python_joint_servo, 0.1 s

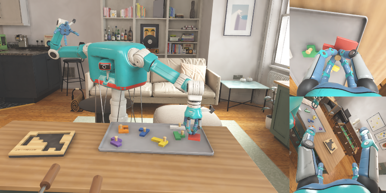R joints 51 70 16 138 116 -64 101, 311 -158 516, 33 90 -30, 94 -32 9, 126, tips 0 -73 123, 72 0 123, 0 72 123, -72 0 123. L joints -20 62 45 75 -120 102 53, 187 774 82, 0 -1 -100, -5 100 -1, 7, tips 0 10 123, 10 0 123, 0 -10 122, -10 0 123. Torso joints 414. Base. Camera 1056 1312 533, -69 -68 -27, -70 71 2
right.servo_j([0.881, 1.227, 0.277, 2.401, 2.030, -1.116, 1.767])
right.gripper.move(0.126)
right.move_thumb(0.000, -0.073, 0.123)
right.move_index(0.072, 0.000, 0.123)
right.move_middle(0.000, 0.072, 0.123)
right.move_ring(-0.072, 0.000, 0.123)
left.servo_j([-0.348, 1.078, 0.792, 1.309, -2.095, 1.777, 0.926])
left.gripper.move(0.007)
left.move_thumb(0.000, 0.010, 0.123)
left.move_index(0.010, 0.000, 0.123)
left.move_middle(0.000, -0.010, 0.122)
left.move_ring(-0.010, 0.000, 0.123)
torso.move(0.414)
base.move(0.000, 0.000, 0.000)

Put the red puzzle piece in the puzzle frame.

right.servo_j([0.879, 1.227, 0.278, 2.401, 2.029, -1.116, 1.766])
left.servo_j([-0.419, 1.138, 0.708, 1.464, -1.960, 1.741, 1.039])
left.gripper.move(0.000)
left.move_thumb(0.000, -0.006, 0.113)
left.move_index(-0.013, 0.000, 0.107)
left.move_middle(0.000, 0.012, 0.107)
left.move_ring(0.013, 0.000, 0.107)
